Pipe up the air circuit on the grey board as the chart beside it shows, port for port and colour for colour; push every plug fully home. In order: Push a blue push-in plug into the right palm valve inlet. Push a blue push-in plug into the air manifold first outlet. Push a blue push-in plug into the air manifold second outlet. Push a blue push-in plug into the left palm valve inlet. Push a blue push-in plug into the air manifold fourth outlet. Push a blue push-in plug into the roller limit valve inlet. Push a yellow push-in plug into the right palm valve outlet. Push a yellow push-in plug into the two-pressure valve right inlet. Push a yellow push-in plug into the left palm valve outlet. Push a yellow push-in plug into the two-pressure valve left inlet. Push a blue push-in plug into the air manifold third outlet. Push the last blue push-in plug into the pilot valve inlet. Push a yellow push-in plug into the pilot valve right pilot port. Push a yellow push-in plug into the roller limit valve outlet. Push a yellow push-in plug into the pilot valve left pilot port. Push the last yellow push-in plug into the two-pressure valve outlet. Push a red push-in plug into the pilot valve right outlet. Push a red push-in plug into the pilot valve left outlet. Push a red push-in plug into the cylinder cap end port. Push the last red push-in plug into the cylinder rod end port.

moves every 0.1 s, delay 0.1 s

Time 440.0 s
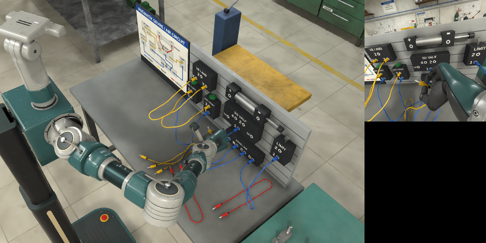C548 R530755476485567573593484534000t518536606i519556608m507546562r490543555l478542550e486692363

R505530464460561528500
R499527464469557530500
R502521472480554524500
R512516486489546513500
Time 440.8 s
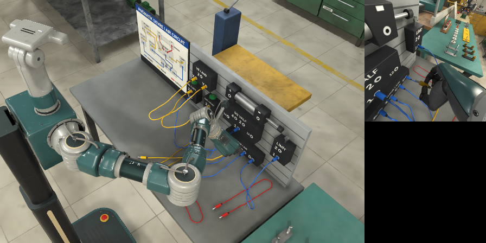C548 R551767466525590535569509428000t518536606i519556608m507546562r490543555l478542550e499709387

R518508513499506500500
R515505512t502514493i503486491
R510503509t501509496i502490494m500500499l501501500
R504501505500500500500t502507497i502492495
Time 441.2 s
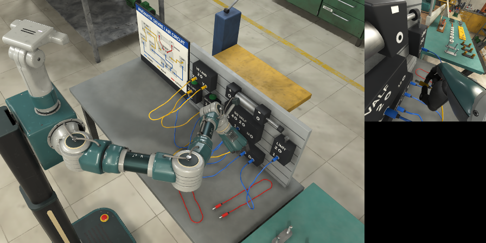C548 R560770471528591532562508422000t518536606i519556608m507546562r490543555l478542550e502709400

Rm500499500
R499499501t501507496m500500501
hold
hold
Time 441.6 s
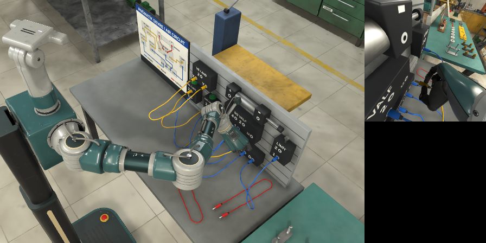C548 R560770472528591532562509422000t519535606i520556608m507545562r490543555l478543550e502709400

hold
hold
hold
R502498504498500502500
R506497508497501504500
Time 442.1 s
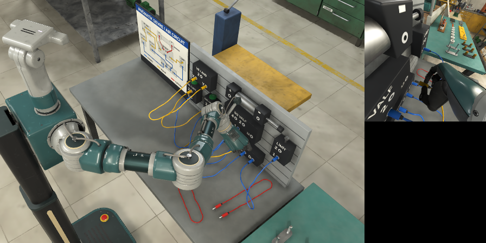C548 R561770472527591532562509422001t519535606i520556608m507545562r490543555l478543550e502709400

R508497511497501504500
R507498509497501503500
R505498506498501502500
R503498503
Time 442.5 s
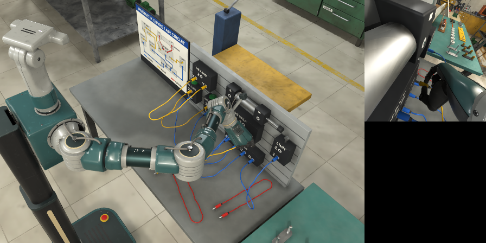C548 R564769476523593528561508421001t519535606i520556608m507545562r490543555l478543550e503709408

R500499502
hold
hold
hold
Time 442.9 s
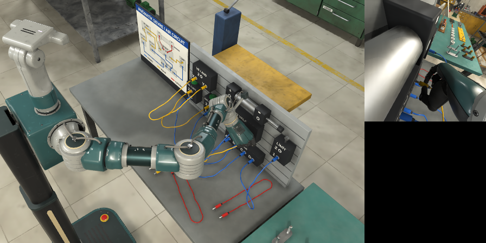C548 R565769476522594527560509421001t518535606i520556608m507545562r490543555l478543550e503709410

R499499501t501510496i501490494l500499501
R500498501i501489493
R501498502t502511495
Ri501488493
R500498504t502514493i500485490
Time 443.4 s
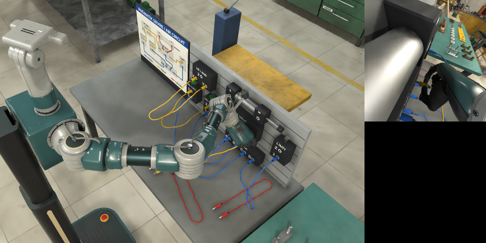C548 R565769476523594527560508421001t518535606i521556608m507545562r490543555l478542551e503709410

R501498504500501500500t503516491i501483488
R502499505500502500500t504518490i503482487
R503499506500503499500t504521488i504480486
R504499506500504499500t505523486i505479484
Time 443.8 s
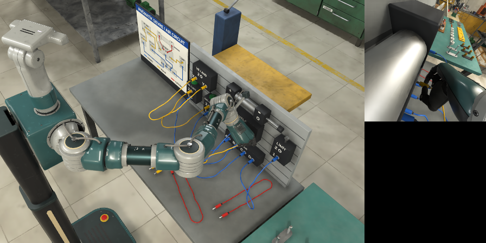C548 R566769477523594527559509420000t517535606i519556608m507545562r490543555l478542551e503709412

R505498506500504500500t505524485i506478483
R506498508t505523485
R508498508501501499500
R508498508501500499500
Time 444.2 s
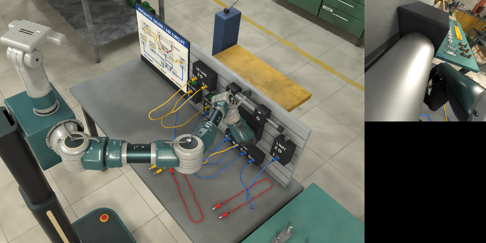C548 R567769478524594525555508417000t516536606i519556608m507545562r490543555l478542551e503710416

R505498507t505523484i505478483
hold
hold
hold
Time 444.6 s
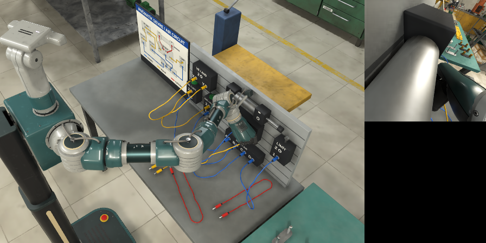C548 R568769479524594526555509417000t515537605i519556608m507545562r490543555l478542551e503710417

hold
R501499502t503512494i502487493
R499499500500500500500t501500500i500499500
R498499500t500499500i500501500
Rt500498500i498501500
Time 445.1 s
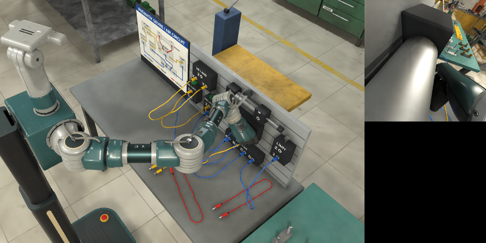C548 R568769479524593526554509417000t515536605i520557609m507545562r490543555l478542551e503710416

R497498500t500498500i499501499
R496496498t500497501i499502499
R493493496t501493501i499507499m500499504r500498504l501499503
R491489493t502495500i499508499m500499506r500499503l500499503e500492490
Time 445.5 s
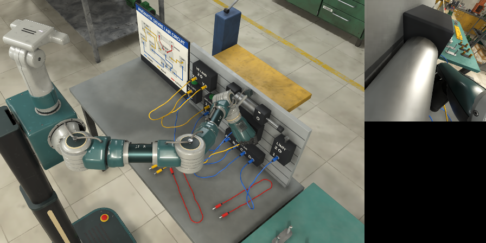C548 R568768479524594526555509417005t514533606i518560608m507545563r490543555l478542551e503710415

R487486489t502497500i499504500m500500506r500498507l501498506
R482484485t502500500m500500506r500499504l500499503
R474485483500497500500m500499505l500500503
R469488483500492500500m500499504r500500502l500500502
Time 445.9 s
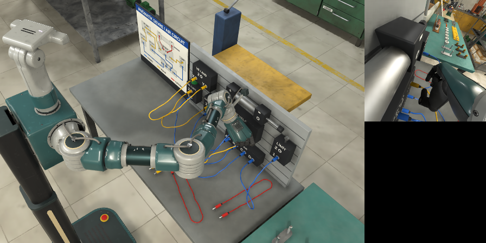C548 R562763473524594526555509417011t517529606i517566608m507544571r490541562l478540556e503707408

R464495488500485499500
R460502493500479499500m499500502r500500502
R456511500500473499500r500500502l501500501
R454516505500468499500m500500501
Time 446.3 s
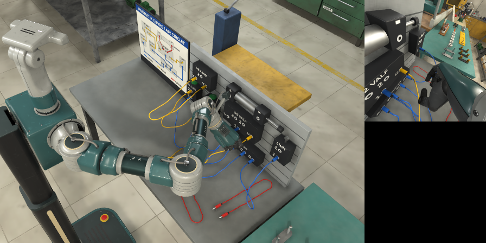C548 R546762469519593531574508433011t517529606i517566608m506544574r490541564l478539558e500706393

R453519507500465499500
R453519508501464499500r500499501l500500501
R453519508502464499500e488500473
R454519508502465499500
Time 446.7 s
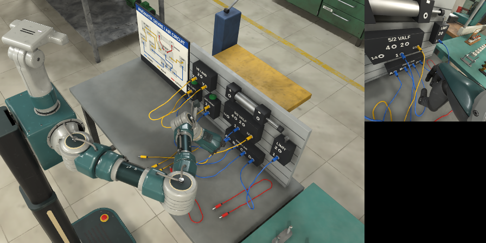C548 R523771473502593538598505483010t517529606i517566608m506543574r490540566l479539560e495709378

R454518508502465499500
R453519508501464500500
R454519509502464500500
R454520510502464500500
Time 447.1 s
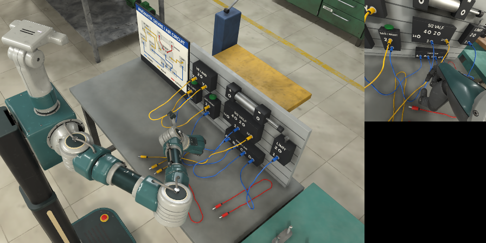C548 R506778476486592536596504528010t517529606i517566608m506543574r490540566l479539560e492710372

R454520509502464500500
R453520510502464501500e503500505
R453520510502464501500e508496513
R453521511502464501500
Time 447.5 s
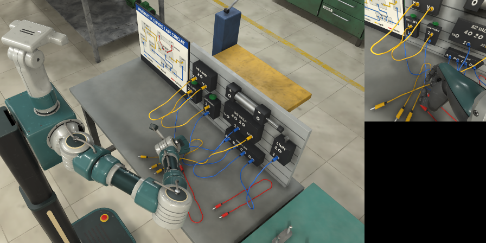C548 R486786479469591527569502572010t517529606i517566608m506543574r490540566l479539560e491712371

R454522510502465501500
R456523510502467502500
R463525509501472501500e516497542
R470528507501477501500e512505539
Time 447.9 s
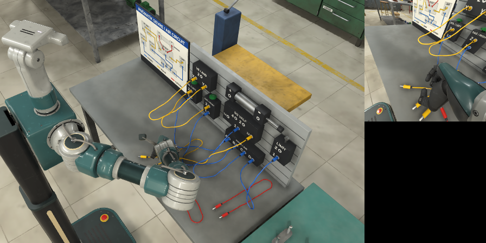C548 R467795482458590511527500596010t517529606i517566608m506543574r490540566l479539560e497709384

R478528504501485501500e507511529
R487525502501492500500e504513519
R493519501e501514508
R496512500500499500500e499512502
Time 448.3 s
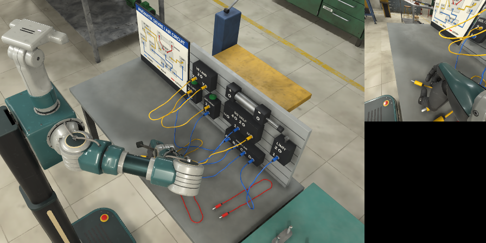C548 R460807484456590504509500600010t517529606i517566608m506543574r490540566l479539560e501713396

R498505500
hold
R498500501
hold
hold
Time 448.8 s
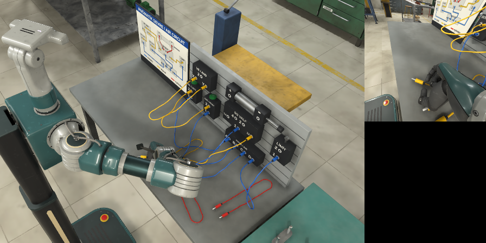C548 R460809484456590504508500600010t517529606i517566608m506543574r490540566l479539560e501716396

hold
hold
R497500500
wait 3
R493499504
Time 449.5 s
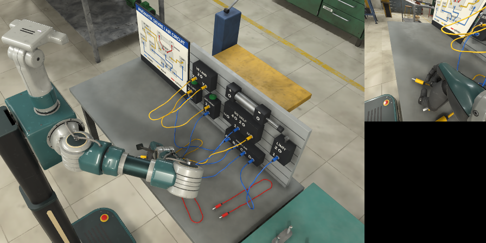C548 R460809484456590504508500600010t517529606i517566608m506543574r490540566l479539560e500717396

R489499508499501499500
R487500509
R489499509500501499500
R493499506
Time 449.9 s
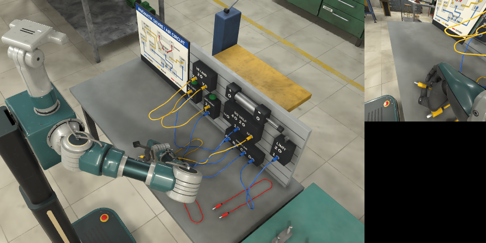C548 R456808487457590503509501600010t517529606i517566608m506543574r490540566l479539560e500722396

hold
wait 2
R499501500
R499503500500501500500
R498504500
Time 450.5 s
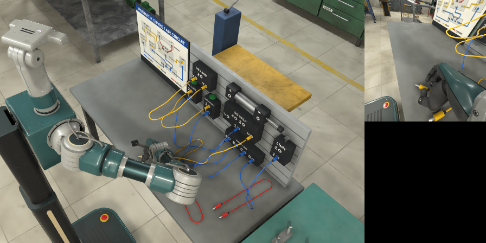C548 R455809487457590504509500600010t517529606i517566608m506543574r490540566l479539560e499724396

R499505500
R499505500500500501500
R498506500
R499505500
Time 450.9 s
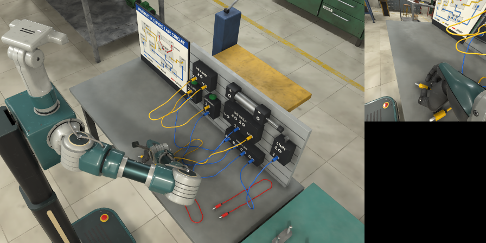C548 R455811487456590504510500599010t517529606i517566608m506543574r490540566l479539560e499725396

R499506500
R498506500
R498506500
R498505500
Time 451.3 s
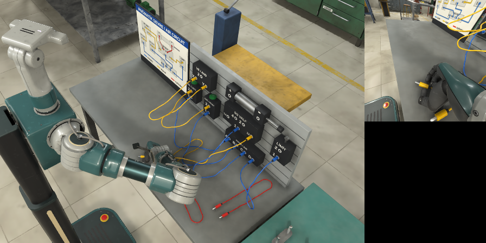C548 R456813487456590504510500599010t517529606i517566608m506543574r490540566l479539560e499726397

R499506499
R499500500i500500501
hold
hold
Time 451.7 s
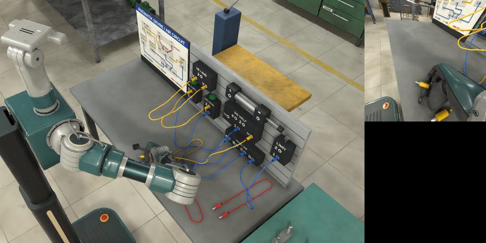C548 R455814488456590504510500600010t518529606i518565607m506543574r490540566l479539560e499726397

R498500499
hold
hold
Rt500503500i500497500
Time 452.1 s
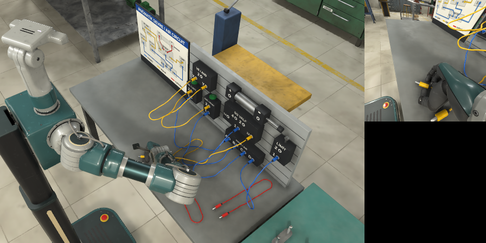C548 R456813487456590504510500599010t517529606i518565608m506544574r490540566l479539560e499726397

Rt500505500i500495500
hold
R498500500500500499500i501495500
Ri501495500
Rt500501500i500495500
